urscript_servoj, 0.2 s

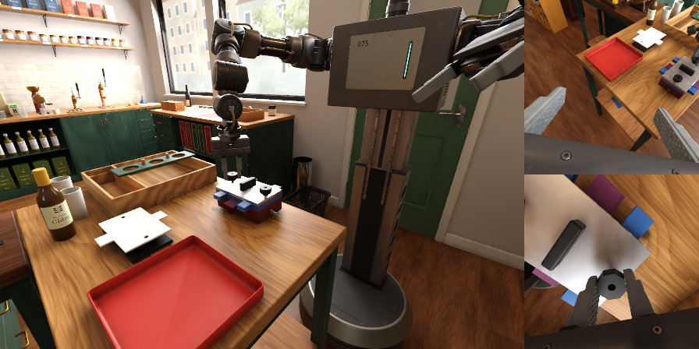R joints 100 26 -126 90 -59 9 -81, 563 -256 97, 0 0 -100, 81 -58 0, 31. L joints 81 61 -57 132 -65 -14 -77, 533 231 360, 64 -50 -58, -72 -66 -22, 110. Torso joints 870. Camera 1011 280 382, -68 -62 -38, -67 74 -2
servoj([1.7415, 0.4586, -2.1975, 1.5653, -1.0217, 0.1564, -1.4160]) # right
rq_move(184) # right
servoj([1.4220, 1.0657, -0.9956, 2.3122, -1.1359, -0.2474, -1.3353]) # left
rq_move(0) # left
set_torso([0.870])

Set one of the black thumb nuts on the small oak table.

servoj([1.7595, 0.4774, -2.1780, 1.5767, -1.0512, 0.1648, -1.3307]) # right
rq_move(254) # right
servoj([1.4221, 1.0666, -0.9953, 2.3140, -1.1359, -0.2474, -1.3342]) # left
